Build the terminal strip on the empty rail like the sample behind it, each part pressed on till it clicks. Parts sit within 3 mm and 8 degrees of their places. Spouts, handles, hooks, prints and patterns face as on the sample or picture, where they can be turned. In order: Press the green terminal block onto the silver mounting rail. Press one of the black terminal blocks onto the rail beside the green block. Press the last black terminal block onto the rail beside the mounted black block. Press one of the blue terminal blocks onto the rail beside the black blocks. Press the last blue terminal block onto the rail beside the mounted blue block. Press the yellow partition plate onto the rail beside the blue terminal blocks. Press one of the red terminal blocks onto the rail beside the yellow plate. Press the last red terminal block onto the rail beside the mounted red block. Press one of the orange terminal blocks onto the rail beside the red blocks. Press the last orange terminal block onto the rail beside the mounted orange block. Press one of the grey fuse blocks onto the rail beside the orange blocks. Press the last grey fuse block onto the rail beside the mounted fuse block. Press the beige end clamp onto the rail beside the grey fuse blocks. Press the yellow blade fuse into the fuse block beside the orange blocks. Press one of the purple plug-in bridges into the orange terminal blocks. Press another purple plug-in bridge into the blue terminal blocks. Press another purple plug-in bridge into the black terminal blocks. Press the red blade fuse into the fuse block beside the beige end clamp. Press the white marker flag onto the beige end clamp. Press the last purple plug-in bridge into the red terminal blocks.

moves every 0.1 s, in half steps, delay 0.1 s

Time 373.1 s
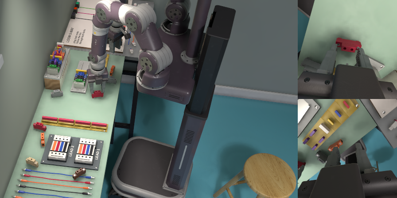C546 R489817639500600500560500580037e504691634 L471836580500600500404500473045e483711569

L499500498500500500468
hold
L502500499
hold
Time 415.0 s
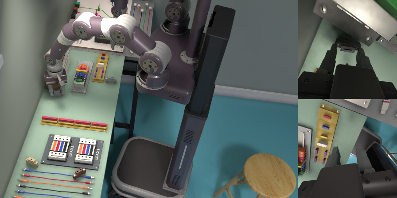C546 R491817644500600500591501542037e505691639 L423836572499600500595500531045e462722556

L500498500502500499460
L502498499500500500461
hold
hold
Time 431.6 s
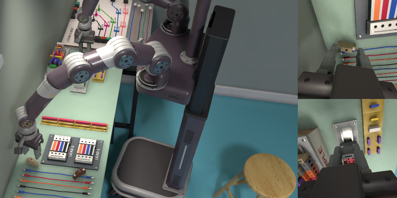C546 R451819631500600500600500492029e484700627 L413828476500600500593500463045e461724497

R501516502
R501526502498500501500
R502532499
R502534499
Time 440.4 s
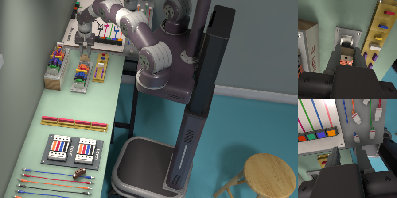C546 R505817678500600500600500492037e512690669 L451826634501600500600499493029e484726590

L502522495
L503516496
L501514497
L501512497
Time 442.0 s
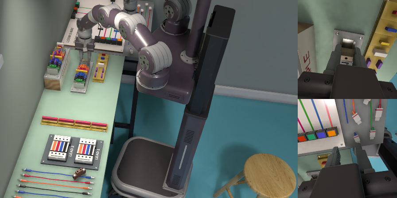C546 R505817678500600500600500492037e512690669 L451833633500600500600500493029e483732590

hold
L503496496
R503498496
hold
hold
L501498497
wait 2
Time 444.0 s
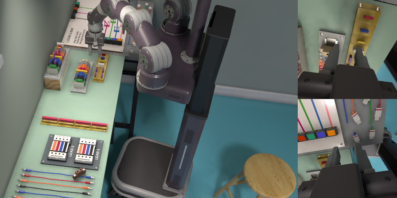C546 R505817677500600500600500492037e512690669 L465826638500600500600500492037e491722594

L530508507
hold
hold
hold
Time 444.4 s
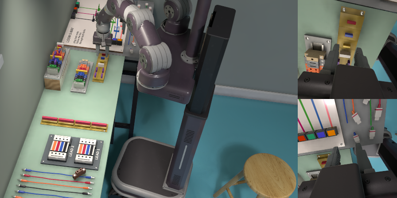C546 R505817677500600500600500492037e512690669 L473828641500600500600500492037e495722596

L501504497
L502512499
L502520499
L502524499
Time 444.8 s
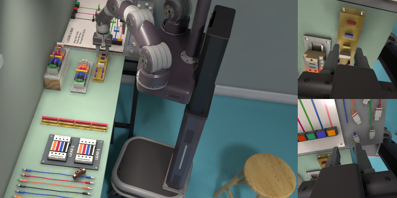C546 R505817677500600500600500492037e512690669 L473830641500600500600500492037e495724596

L501528497
L501528497
L501524497
L501518497
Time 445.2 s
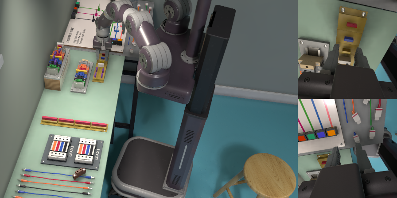C546 R505817677500600500600500492037e512690669 L473836641500600500600500492037e495729596

L502510499
L501506497
hold
hold
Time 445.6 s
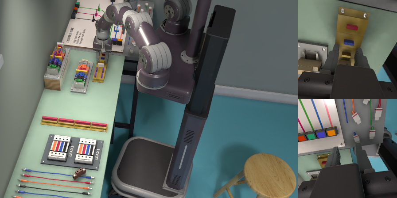C546 R505817677500600500600500492037e512690669 L473839641500600500600500492037e495732597

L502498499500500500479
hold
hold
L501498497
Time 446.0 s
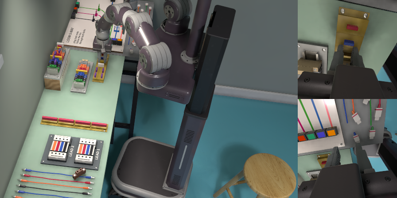C546 R505817677500600500600500492037e512690669 L473839641500600500600500492019e495732597

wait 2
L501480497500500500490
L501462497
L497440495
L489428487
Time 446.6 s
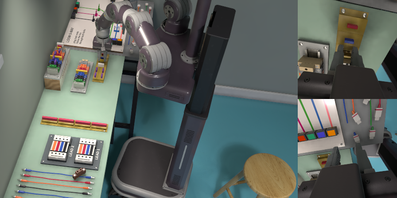C546 R505817677500600500600500492037e512690669 L472835641500600501600500492019e495729596

L461430471
L434448453500498500500
L419476442
L420500444
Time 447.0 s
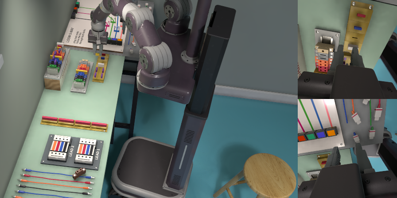C546 R505817677500600500600500492037e512690669 L465822636500600501600500492019e491717592

L439512454
L461512471
L481506485
hold
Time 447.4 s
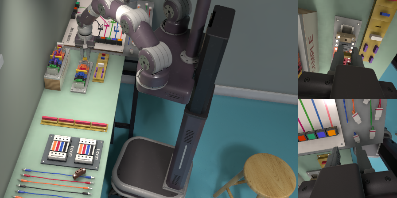C546 R505817677500600500600500492037e512690669 L451823627500600501600500493019e483718587

hold
hold
L502504499
L502510499
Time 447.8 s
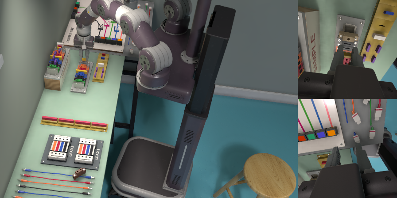C546 R505817677500600500600500492037e512690669 L450824626500600501600500493019e482719586

L502514499
L502514499
L501512497
L501508497
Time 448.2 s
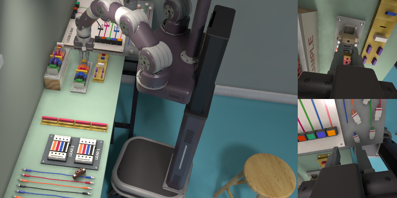C546 R505817677500600500600500492037e512690669 L450827626500600500600500493019e482721587

hold
hold
hold
L502506499
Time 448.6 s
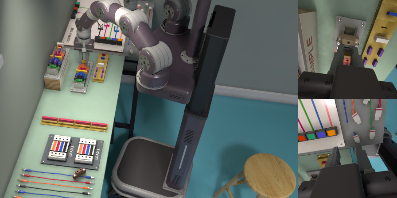C546 R505817677500600500600500492037e512690669 L450828626500600501600500493019e482722587

L502512499
L501514497
L504518498
L504524498
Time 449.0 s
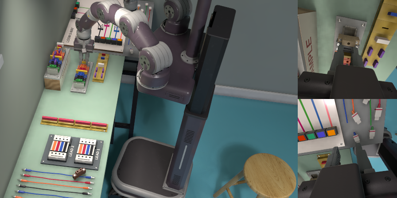C546 R505817677499600500600500492037e512690669 L450829626500600500600500493019e482724587

L503526496
L503516496
L503508496
L503500496
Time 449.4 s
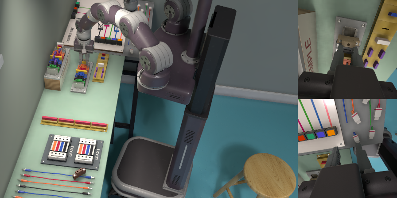C546 R505817677499600500600501492037e512691669 L450830627500600501600500493019e482725587

L503490496
L503488496
hold
hold
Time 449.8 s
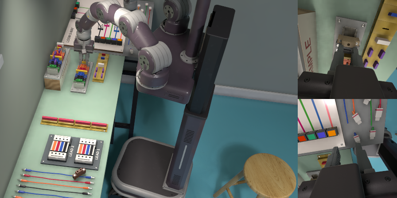C546 R505817678500600500600500492037e512690669 L450830627500600501600500493019e482724587

hold
L503496496
L503496496500500500500
hold
hold
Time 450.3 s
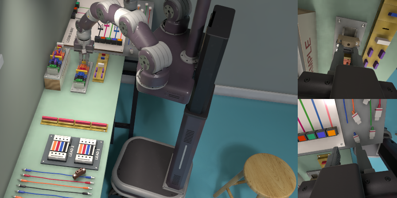C546 R505817677500600500600500492037e512690669 L450830627500600501600500493019e482724587

L501498497
hold
hold
hold
L501498497500500500510
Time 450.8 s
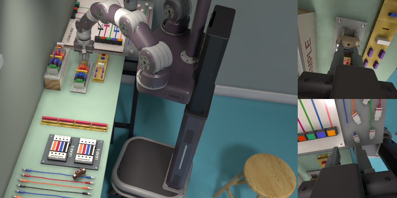C546 R505817677500600500600500492037e512690669 L450830627500600501600500493019e482724587

L501498497500500500509
hold
hold
hold
L504486498
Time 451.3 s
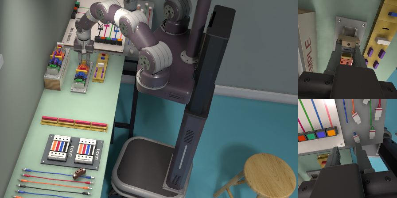C546 R505817677500600500600500492037e512690669 L450830626500600501600500493028e482724587

L505468497
L519458493
L543460483
L561482478
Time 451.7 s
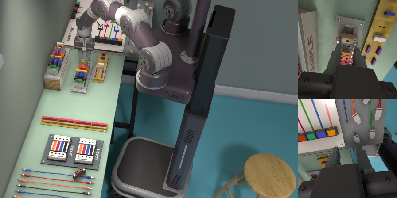C546 R505817677500600500600500492037e512690669 L452825626500600501600500493028e483719586

L569510477500500500491
L559526479
L538528486
L521518492
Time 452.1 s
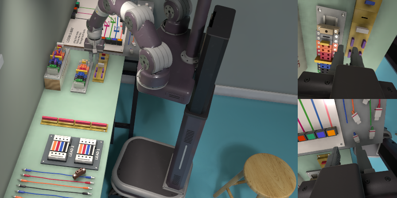C546 R505817677500600500600500492037e512690669 L464826622499600501600501493019e489713587

hold
L503500496
hold
hold
L501502497
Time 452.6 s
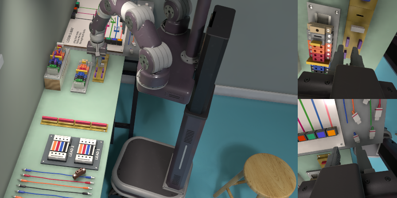C546 R505817677500600500600500492037e512690669 L467828621500600501600500493019e489714587

L502508499
L502516499
L499522498
L501526497
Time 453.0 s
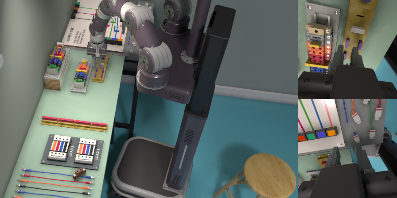C546 R505817677500600500600500492037e512690669 L467830621500600501600500493019e489716588

L501530497
L502528499
L501522497
L500514500
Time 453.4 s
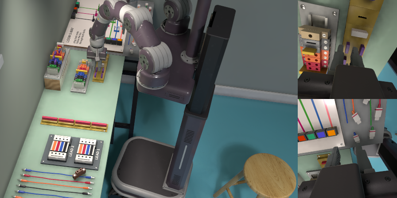C546 R505817677500600500600500492037e512690669 L467837621500600501600500493019e488721589

L501508497
hold
hold
L502498499500500500488
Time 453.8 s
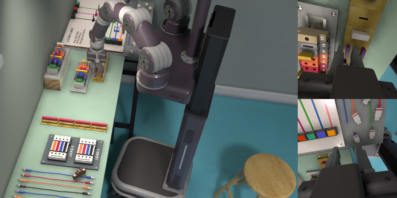C546 R505817677500600500600500492037e512690669 L467839621500600501600500493019e488723589

hold
hold
L501498497
hold
L501498497500500500497
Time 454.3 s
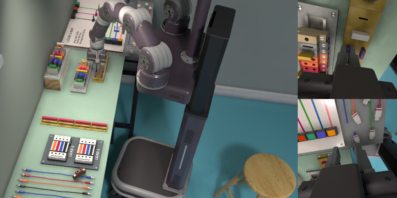C546 R505817677500600500600500492037e512690669 L467839621500600501600500493007e488723589

hold
hold
L501480497
L501456497
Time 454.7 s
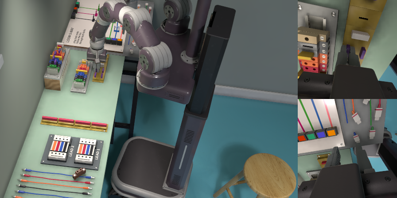C546 R505817677500600500600500492037e512690669 L467839621500600501600500493007e488723589

L496430497
L489418496
L461428488
L433450482
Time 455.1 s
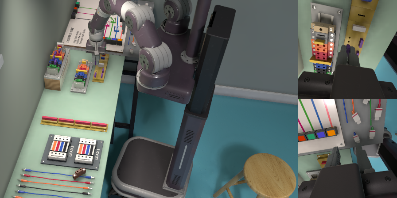C546 R505817677500600500600500492037e512690669 L465824621500600501600500493007e489712587

L431478483
L448500486
L471506492
hold
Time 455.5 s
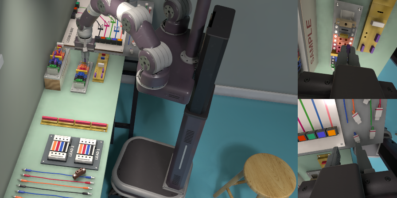C546 R505817677500600500600500492037e512690669 L452821618501600501600499493007e483711583

hold
hold
L501504497
L502510499
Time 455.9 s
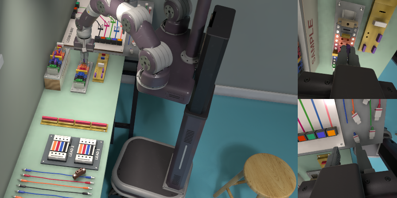C546 R505817677500600500600500492037e512690669 L452821618500600501600500493007e482712582

L502516499
L502516499
L501514497
L501512497
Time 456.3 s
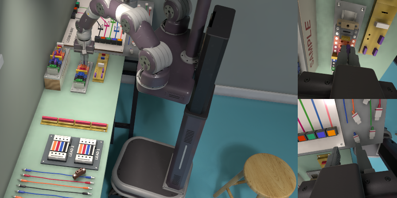C546 R505817677500600500600500492037e512690669 L452825618500600501600500493007e482715583

L501512497
L502510499
hold
hold
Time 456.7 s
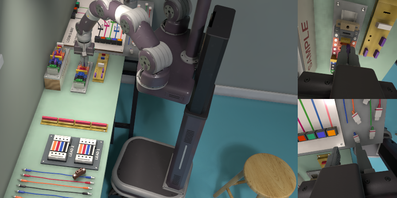C546 R505817677500600500600500492037e512690669 L452828618500600501600500493007e481717584

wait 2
L501506497
L501514497
L501516497
L501514497
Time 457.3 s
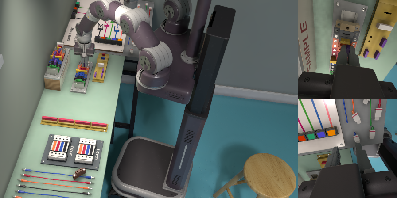C546 R505817677500600500600500492037e512690669 L451829618500600501600500493007e481718584

L502510499
L502506499
L504502498
L504500498
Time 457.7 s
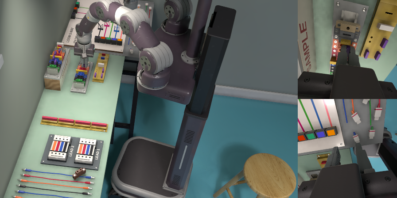C546 R505817677499600500600500492037e512690669 L451829618500600501600500493007e481719584

L504498498
hold
hold
L502498499500502500509
hold
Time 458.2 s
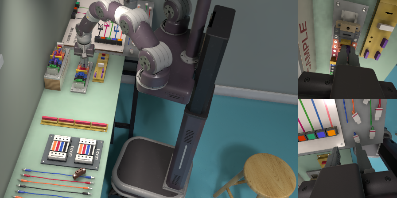C546 R505817677500600500600500492037e512690669 L451829618500600501600500493007e481719584

L502498499500500500500
hold
L503490496
L503478496
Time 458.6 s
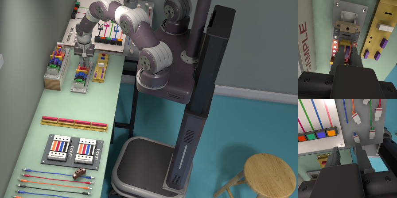C546 R505817678500600500600500492037e512690669 L451829618500600501600500492016e481719584

L513466491
L531462482
L549478473
L560506468
